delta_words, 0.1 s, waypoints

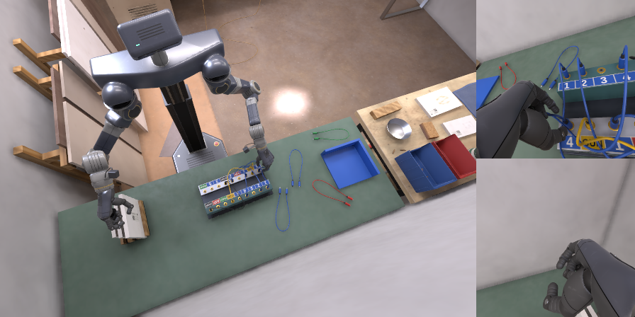R -402 846 70, 52 78 -35, -31 -22 -93, 15, tips 17 26 106, 17 68 107, 6 44 74, -10 40 66, -22 40 59. L 146 1172 383, -15 97 -17, -71 1 70, 15, tips 15 -26 124, 15 -68 126, 6 -44 73, -10 -40 66, -21 -39 59. Base. Camera 2131, 1 94 35, 100 -1 0

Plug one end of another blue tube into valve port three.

R right 60 down 17 away 16 tipnear 2 ccw 18 tipleft 9 open 1t500500500i500500500m500500500r500500500l500500500 L right 7 up 52 away 8 tipaway 0 close 1t500500500i499499499m500501501r500499500l500500500 B500500500
